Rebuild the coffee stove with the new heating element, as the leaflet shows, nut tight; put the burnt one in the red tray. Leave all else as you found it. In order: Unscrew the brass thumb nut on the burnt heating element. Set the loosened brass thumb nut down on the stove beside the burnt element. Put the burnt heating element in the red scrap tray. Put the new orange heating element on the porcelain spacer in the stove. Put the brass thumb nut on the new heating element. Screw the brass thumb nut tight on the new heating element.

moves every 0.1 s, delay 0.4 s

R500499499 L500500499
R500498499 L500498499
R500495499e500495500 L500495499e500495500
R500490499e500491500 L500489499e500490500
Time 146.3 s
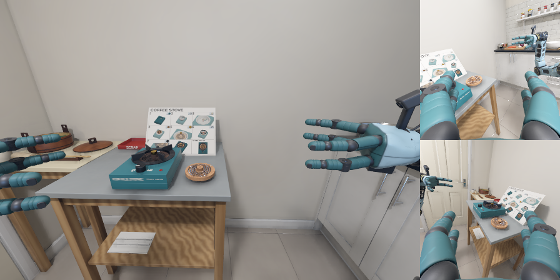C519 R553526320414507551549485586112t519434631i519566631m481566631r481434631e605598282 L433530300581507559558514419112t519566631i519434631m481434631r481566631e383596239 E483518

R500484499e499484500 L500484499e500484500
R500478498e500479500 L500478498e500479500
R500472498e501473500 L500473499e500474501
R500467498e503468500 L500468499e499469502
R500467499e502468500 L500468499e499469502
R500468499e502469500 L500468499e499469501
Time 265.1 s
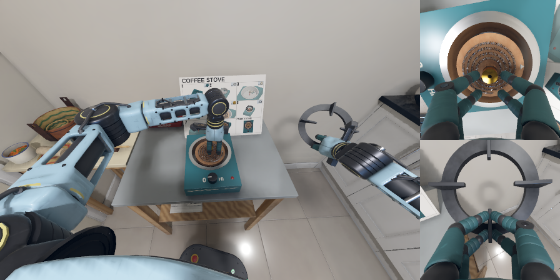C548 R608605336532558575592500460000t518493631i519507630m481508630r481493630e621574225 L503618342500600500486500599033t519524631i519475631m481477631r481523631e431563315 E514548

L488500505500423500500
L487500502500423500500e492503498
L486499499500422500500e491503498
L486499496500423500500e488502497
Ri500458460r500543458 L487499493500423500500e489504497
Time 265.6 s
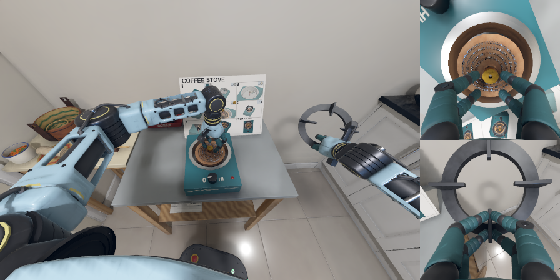C548 R608605336532558575592500460000t518493631i519507630m481508630r481493630e621574225 L500618346500600500405500533033t519524631i519475632m481476631r481524631e430565314 E514548

L489499492500423500500e490504497
L491500490500422500500e492505497
L494500489500422500500e493506497
L496500487500422500500e494506497
L499499486500423500500e497506498
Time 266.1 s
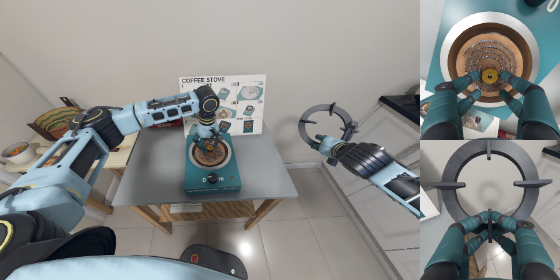C548 R608605336532558575592500460000t518493631i519507630m481508630r481493630e622574225 L495618345500600500428500431033t519524631i519476632m481476631r481524631e425566313 E514548

L501499487500423499500e498506498
L504499488500422499500
L506500489500422500500
L508500491499422500500
L510500493499423500500e510507501
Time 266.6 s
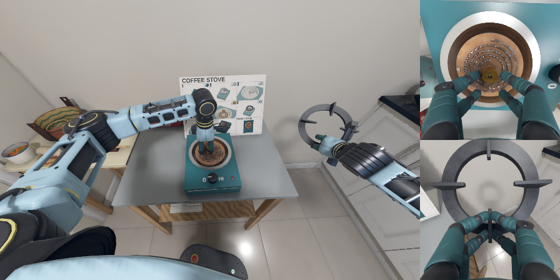C548 R608605336532558575592500460000t518493631i519507630m481508630r481493630e622574225 L494618340500600500530500405033t519524631i519476632m481476631r481524631e423568312 E514548

L509499496500436500500
L505499497500459500500
hold
hold
hold
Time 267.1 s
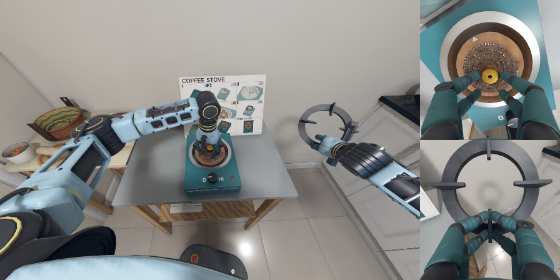C548 R608605336532558575592500460000t518493631i519507630m481508630r481493630e621574225 L498618337500600500598500481033t519524631i519476632m481476631r481524631e425572312 E514548

L499500499
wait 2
L499499499501501500500t500495500i500506499m500505500r500496500
L498499499501503500500
L498499499501508500500t500495500i500506500r500496500
L496499500500516500500t500495500i500505500m500504500r500496500
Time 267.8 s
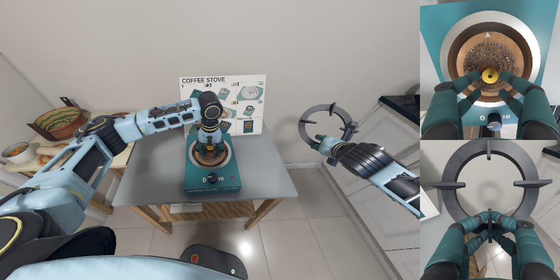C548 R608605336532558575592500460000t518493631i519507630m481508630r481493630e621574225 L498618337500600500600500498033t519524631i519476632m481476631r481524631e426572312 E514548

L494499501500534500500t500499500i500501500m500501500r500498500
L491500502500554500500t500491496i500515494m500514495r500487495
L489500504500568500500t500482492i500528486m500527487r500474488
L489499506500574500500t499477489i500536480m500532481r500468482e493492500
L491499509500576500500t499479490i500534481m500521487r500478487e495490501
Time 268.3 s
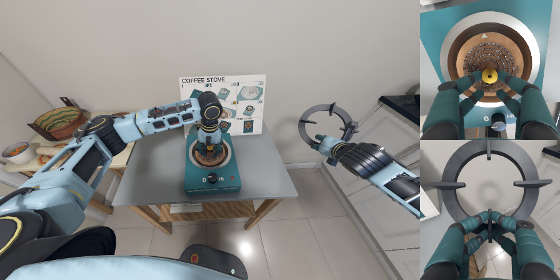C548 R608605336532558575592500460000t518493631i519507630m481508630r481493630e621574225 L498618337500600500598500481022t519519631i519481632m481482631r481519631e425572312 E514548

L493499510500577500500i500533482m500518489r500481489e499490502
L496499511500577500500t500480491i500530484m500516491r500484491e501492502
L498499511500577500500t500481492i500529485m500515492r500485492e503493502
L501499511500577500500t500482492i500528486m500514492r500486492
L503499511500577500500t500483493i500527487m500513493r500487493
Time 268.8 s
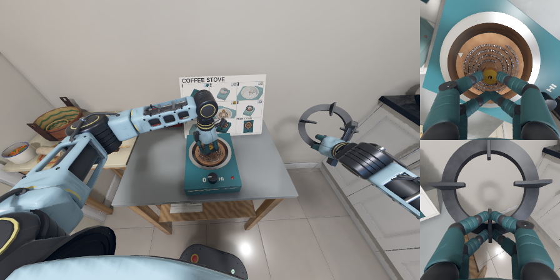C548 R608605336532558575592500460000t518493631i519507630m481508630r481493630e622574225 L494618340500600500535500407017t518517630i519483630m481495626r481506626e423569312 E514548

L506499509501577500500i500526488m500512494r500487494
L508499508501577499500t500484494r500488494
L510499505501577499500i500525489m500511494e512494504
L511499503500577500500i500524489m500511494r500489494
L511499500500577500500t500485494i499523490m500510495r500491495
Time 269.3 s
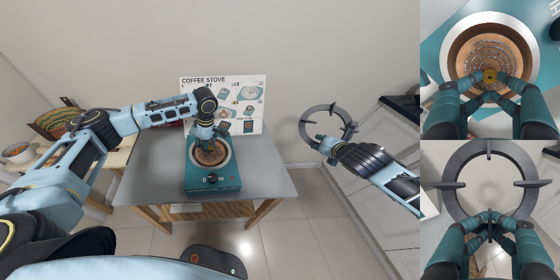C548 R608605336533558575592500460000t518493631i519507630m481508630r481493630e621574225 L495619345500600500433500426018t518517630i519483630m481495626r481506626e425567313 E514548

L511499498500576500500t500486495i499522491m500508496r500492496
L511499495500576500500i499521491
L509499493501577500500t500487496i499520492m500507497r500493497e508495502
L508499490501577500500i499520492e504495501
L506499489501577500500t500488496i499519492m500506497r500494497e503495501
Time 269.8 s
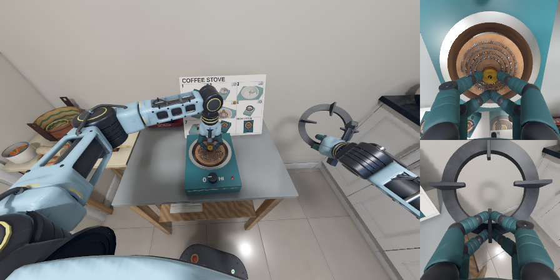C548 R608605336532558575592500460000t518493631i519507630m481508630r481493630e622574225 L500618346500600500403500525018t519517630i519483631m481495627r481506627e429565314 E514548

L503499488500577500500t500489496i499518493m500505498r500495498e502497501
L501499487500577500500t500490497i499516494m500503499r500497499e498497500
L498499487500577500500t500491497i499515495m500502499r500498499e497498500
L496499487500577500500t500492497i499514495m500501499r500499499e493497499
L493500489500577500500t500493498i499512496m500499500r500501500e493498499
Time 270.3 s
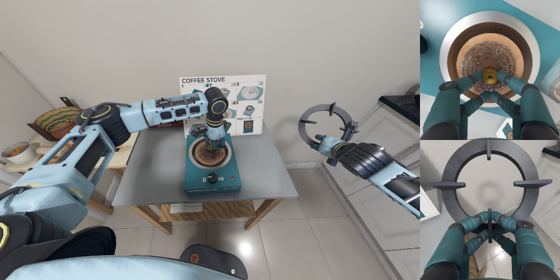C548 R608605336533558575592500460000t518493631i519507630m481508630r481493630e622574225 L503619343500600501478500598018t519517631i519482631m481495627r481507627e431563315 E514548

L491500490500572500500i499512496e493498499
L493500493500552500500i499512496
L495500496500529500500t500492497i499514495m500502499r500498499
hold
Li499514495
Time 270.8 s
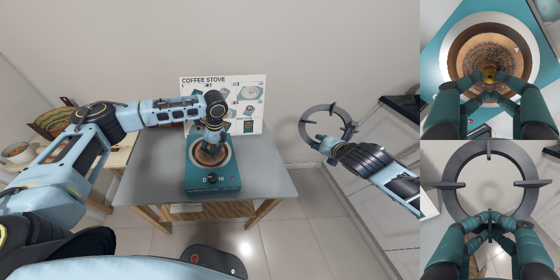C548 R608605336532558575592500460000t518493631i519507630m481508630r481493630e622574225 L502618338500600500576499565019t519517631i519482631m481493627r481508627e428562315 E514548

Lt499491497i499515494m500503499r500497499
L499499499t499490497i499516494m500504499r500496499
L499499499500498500500t500495498i500508497m500502499r500498499
L500499499500494500500t501500500i500499500m500499500r500501500
L502499501500480500500t501502500i500498500m500497500r500503500
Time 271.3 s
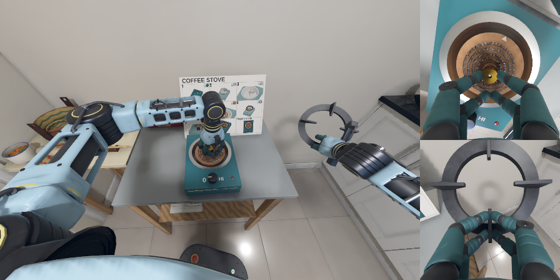C548 R608605336532558575592500460000t518493631i519507630m481508630r481493630e621574225 L501619337500600500590500544019t519517631i519482631m481494627r481508627e427562314 E514548

L504499503500460500500t500504500i500496500m500495500r500505500
L505500506500442500500t500506500i500494500m500489502r500509502
L505500508500432500500t499506500m500488503r500511503e511502502
L504500509500428500500t499502500i500498500m500489503r500510503e508502501
L502499510501427499500m500492502r500507502e506500501
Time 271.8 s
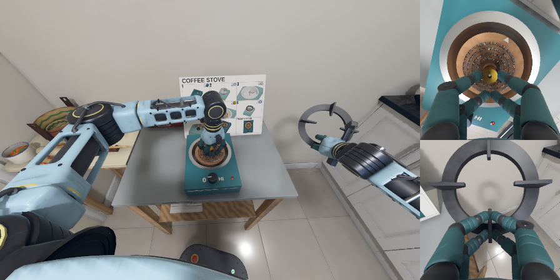C548 R608605336532558575592500460000t518493631i519507630m481508630r481493630e621574225 L501618338500600500580500560024t519520631i519479631m481491627r481510627e428562315 E514548

L499499510501426499500r500505501e505501501
L497499510500427500500
L494499510500427500500
L492499509500427500500m500499500
L490500507500427500500
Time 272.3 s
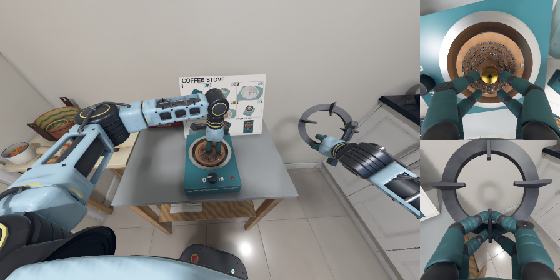C548 R608605336532558575592500460000t518493631i519507630m481508630r481493630e621574225 L503619342500600500493500600032t518524631i519475631m481478631r481522631e431563315 E514548

L489500505500427499500e495502499
L488500503500427499500
L487499501500427500500
L487499498500426500500
L488499495500426500500
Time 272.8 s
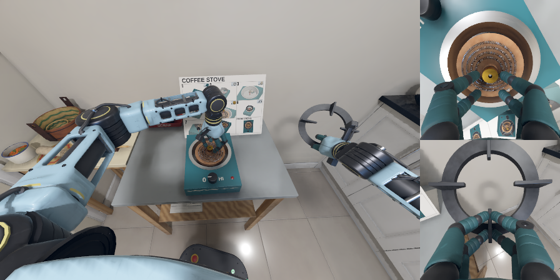C548 R608605336532558575592500460000t518493631i519507630m481508630r481493630e621574225 L501618346500600500410500544032t518524631i519476631m481477631r481523631e430565315 E514548

L488500493500427500500e489503497
L489500492500427500500
L492499490500427499500
L494499489500427499500
L496499488500427500500
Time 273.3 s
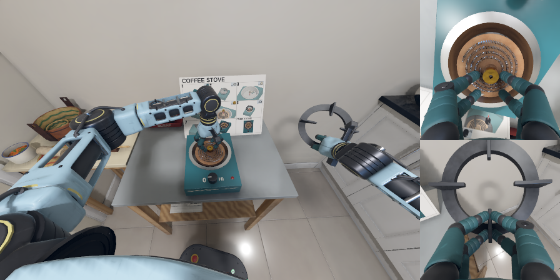C548 R608606336532558575592500460000t518493631i519507630m481508630r481493630e621574225 L496619345500600500417500444032t518524631i519476631m481476631r481523631e426567313 E514548

L498500487500427500500e497505498
L499500489500439500500e499503499
L500500493500461500500
hold
hold
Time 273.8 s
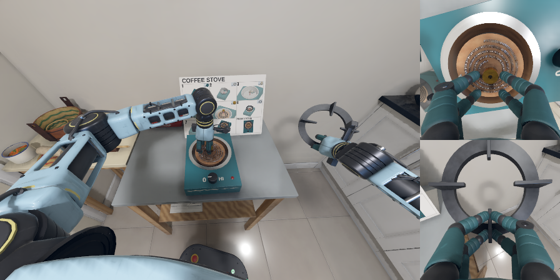C548 R608605336532558575592500460000t518493631i519507630m481508630r481493630e622574225 L494618341500600500506500400032t518524631i519476631m481476631r481523631e423569312 E514548

hold
hold
L498499498500500499500t500496500i500506499m500504500r500496500
Li500506499
Lt500496500i500505500m500504500r500496500
